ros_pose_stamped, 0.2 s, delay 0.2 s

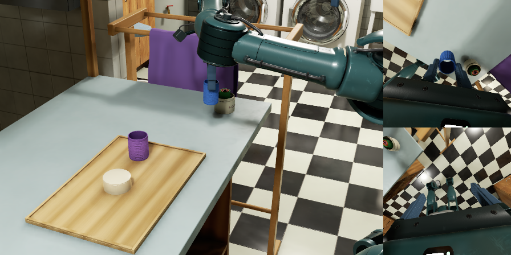R 386 -157 326, 0 0 -100, 0 -100 0, 110. L 523 220 141, -1 0 -100, 76 -65 -1, 40. Base. Camera -340 1045 633, 67 -58 -47, -66 -75 0
right_pose: {position: {x: 0.3857, y: -0.1570, z: 0.3264}, orientation: {x: 1.000, y: 0.000, z: 0.000, w: 0.000}}
right_gripper: {position: 0.1100}
left_pose: {position: {x: 0.5231, y: 0.2201, z: 0.1406}, orientation: {x: -0.909, y: -0.417, z: 0.006, w: 0.003}}
left_gripper: {position: 0.0402}
base: {forward: 0.0000, left: 0.0000, turn_left: 0.000}

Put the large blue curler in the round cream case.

right_pose: {position: {x: 0.3858, y: -0.1570, z: 0.3264}, orientation: {x: 1.000, y: 0.000, z: 0.000, w: 0.000}}
left_pose: {position: {x: 0.5636, y: 0.1432, z: 0.1397}, orientation: {x: -0.909, y: -0.416, z: 0.005, w: 0.001}}
left_gripper: {position: 0.0304}
base: {forward: 0.0000, left: -0.0002, turn_left: 0.000}
